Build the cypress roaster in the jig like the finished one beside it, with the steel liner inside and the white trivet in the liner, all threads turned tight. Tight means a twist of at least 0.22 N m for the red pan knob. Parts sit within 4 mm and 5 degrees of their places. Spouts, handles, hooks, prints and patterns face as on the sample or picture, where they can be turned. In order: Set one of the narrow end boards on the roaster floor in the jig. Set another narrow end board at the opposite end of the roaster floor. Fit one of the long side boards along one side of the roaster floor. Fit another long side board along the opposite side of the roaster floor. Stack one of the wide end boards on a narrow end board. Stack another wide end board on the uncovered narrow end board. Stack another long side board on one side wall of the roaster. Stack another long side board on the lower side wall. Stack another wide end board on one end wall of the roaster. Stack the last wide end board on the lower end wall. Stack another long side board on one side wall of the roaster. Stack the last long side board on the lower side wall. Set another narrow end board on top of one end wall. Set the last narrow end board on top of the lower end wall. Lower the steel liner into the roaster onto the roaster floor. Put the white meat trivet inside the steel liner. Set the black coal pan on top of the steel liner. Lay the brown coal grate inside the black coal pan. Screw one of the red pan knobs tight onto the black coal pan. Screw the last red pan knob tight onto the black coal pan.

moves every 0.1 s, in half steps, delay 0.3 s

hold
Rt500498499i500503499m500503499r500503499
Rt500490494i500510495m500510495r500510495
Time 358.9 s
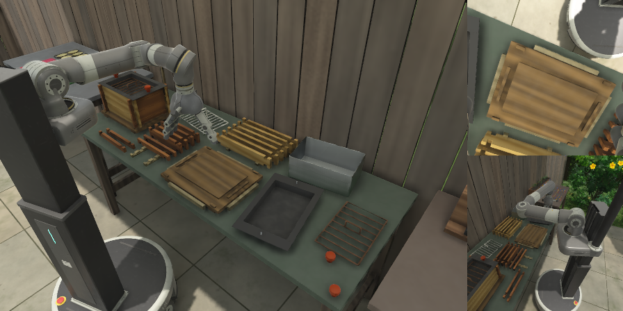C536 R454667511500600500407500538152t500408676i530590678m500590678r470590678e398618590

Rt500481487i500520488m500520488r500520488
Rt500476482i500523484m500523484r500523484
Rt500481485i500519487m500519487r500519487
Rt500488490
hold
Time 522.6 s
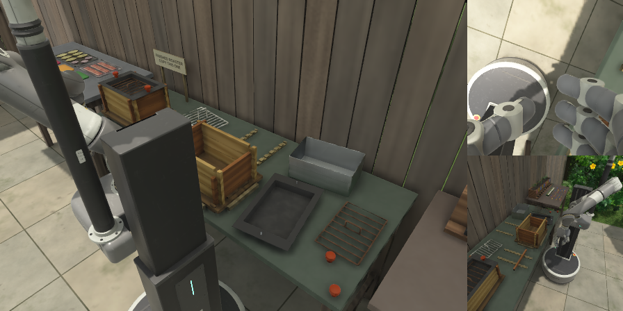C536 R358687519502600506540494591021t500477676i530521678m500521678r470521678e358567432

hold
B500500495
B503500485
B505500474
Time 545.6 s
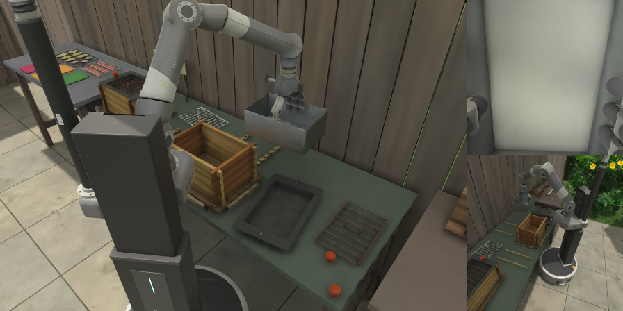C536 R539672549500600500562500579127t500425677i530574679m500575680r470575679e453563520

R394496498499502503500e437468455
R394496499498502501500
R393498500498502501500
R394496498
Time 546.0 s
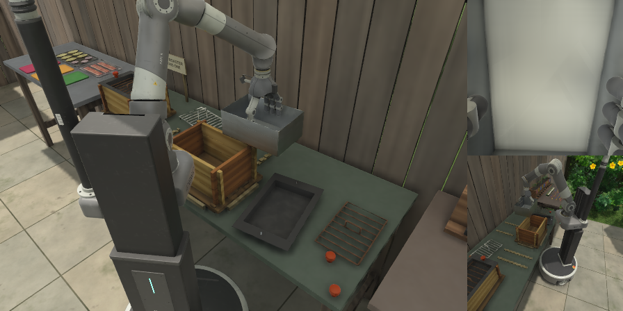C536 R516672549500600500563500577127t500425677i530574679m500575680r470575679e439554510

R394496498501502502500
R394498498
R394502498498502501500
R396506498
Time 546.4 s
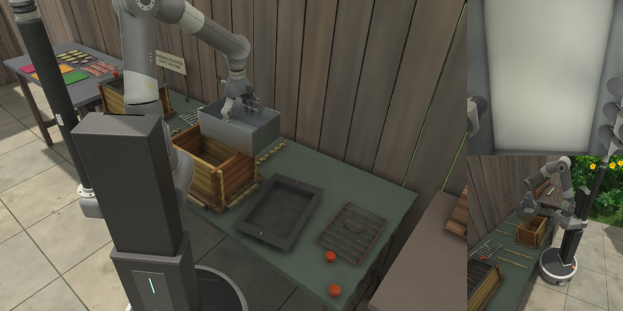C536 R492671549500600501565499576127t500425677i530574679m500575680r470575679e430548495

R405510498498502501500
R429514497
R455518500501502502500
R478512500
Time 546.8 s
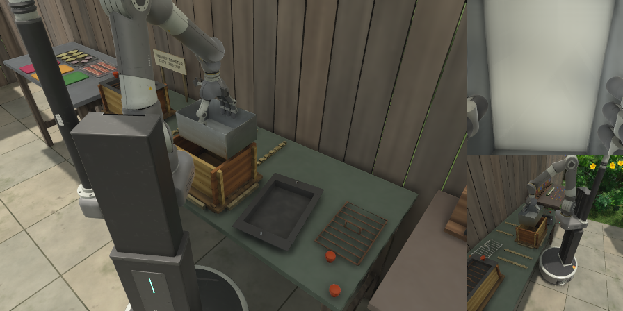C536 R470673548501600500566500575127t500425677i530574679m500575680r470575679e430544480

hold
hold
hold
R500498500
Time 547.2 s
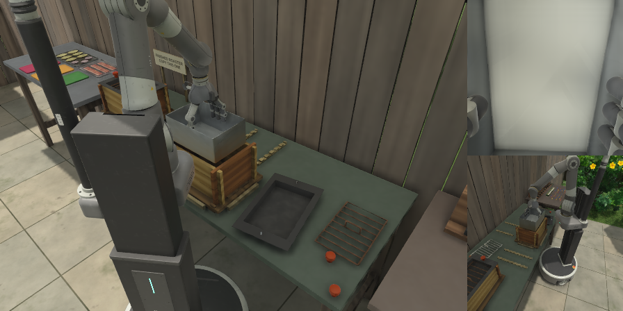C536 R464676548500600500567500574127t500425677i530574679m500575680r470575679e430544480

R500502500
R500504500
R500506500
R502506499
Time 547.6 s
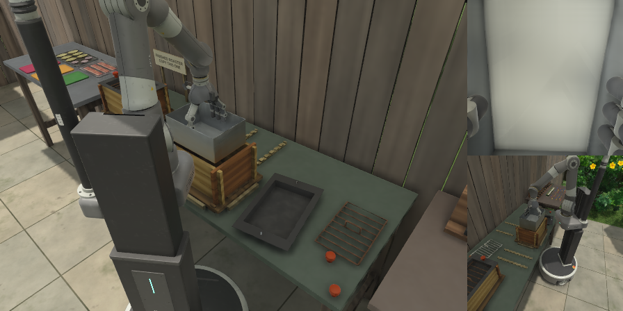C536 R464677548500600500567500574127t500425677i530574679m500575680r470575679e429544480

R502506499
R500506500
R500506500
R500506500e488502513
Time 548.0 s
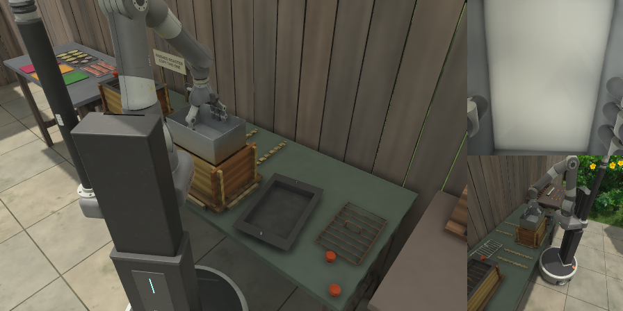C536 R464679548500600500567500574127t500425677i530574679m500575680r470575679e428544483

R500508500
R500508500
R502508499
R502508499
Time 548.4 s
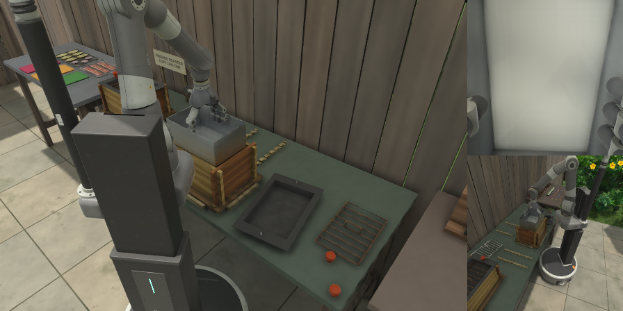C536 R464681548500600500567500574127t500425677i530574679m500575680r470575679e426545486

R500508500
R500508500
R500508500
R500508500
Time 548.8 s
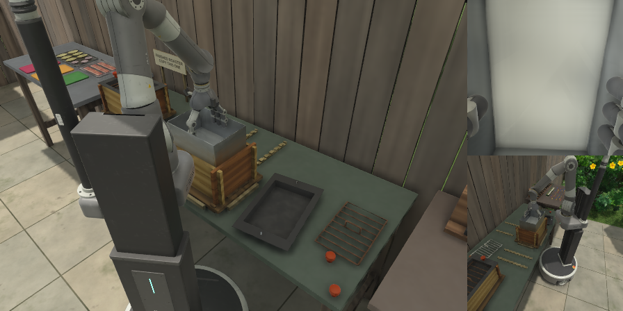C536 R464683548500600500567500574127t500425677i530574679m500575680r470575679e425546488

R500508500
R500508500
R500508500
R500508500
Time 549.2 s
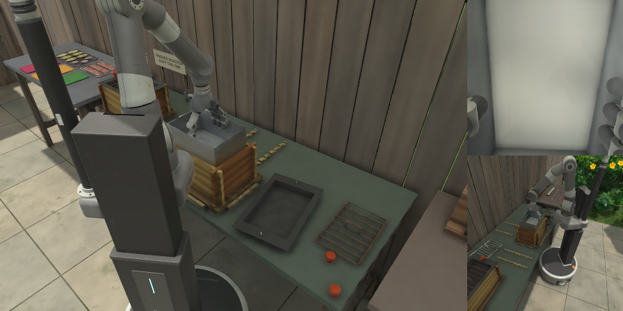C536 R464686548500600500567500574127t500425677i530574679m500575680r470575679e424547491

R499508498
R499508498
R502508499
R500508500
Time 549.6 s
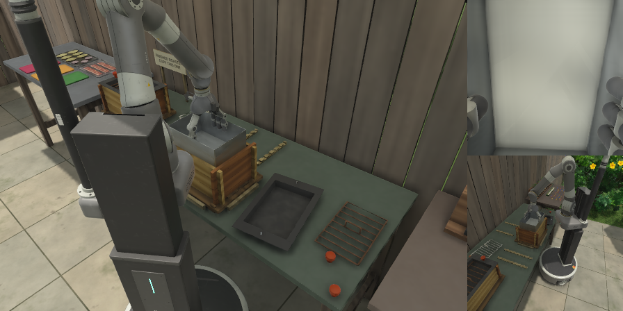C536 R464689548500600500567500574127t500425677i530574679m500575680r470575679e423547494

R500508500
R500508500
R500508500
R500508500
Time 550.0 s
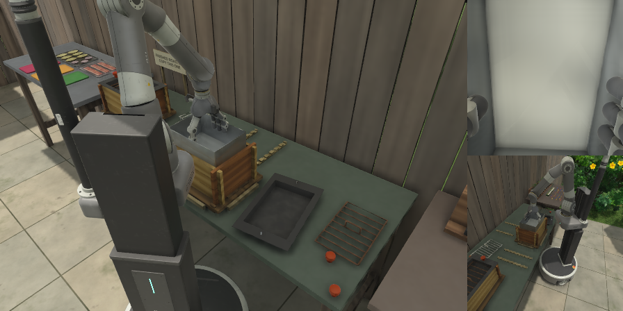C536 R464691548500600500567500574127t500425677i530574679m500575680r470575679e422548496

R500508500
R500508500
R502508499
R500508500
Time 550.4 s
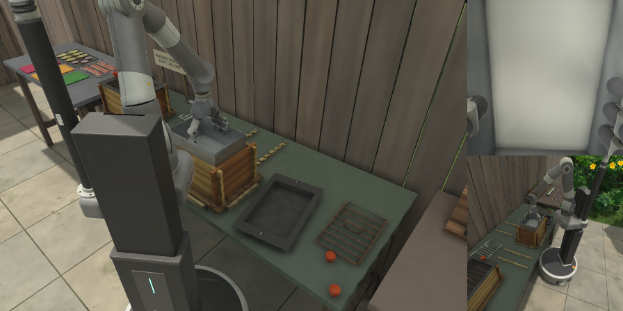C536 R464693548500600500567500574127t500425677i530574679m500575680r470575679e422549499

R500508500
R500508500
R500508500
R499508498
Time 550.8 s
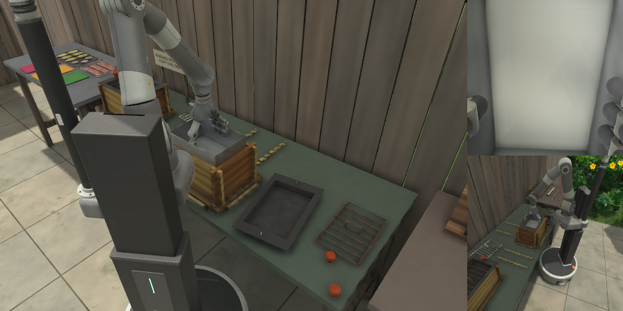C536 R464696548500600500567500574127t500425677i530574679m500575680r470575679e422550501

R499508498
R500508500
R502508499
R500508500
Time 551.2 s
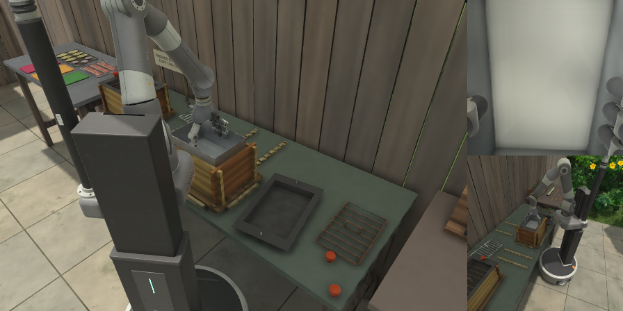C536 R464699548500600500567500574127t500425677i530574679m500575680r470575679e422551504

R500508500
R500508500
R500508500
R500508500
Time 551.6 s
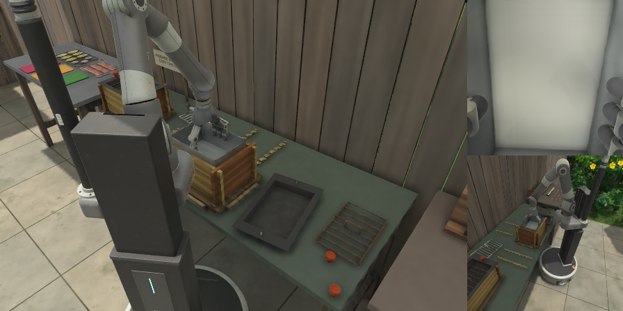C536 R464701548500600500567500574127t500425677i530574679m500575680r470575679e422552506

R502508499
R502508499
R499508498
R497508499
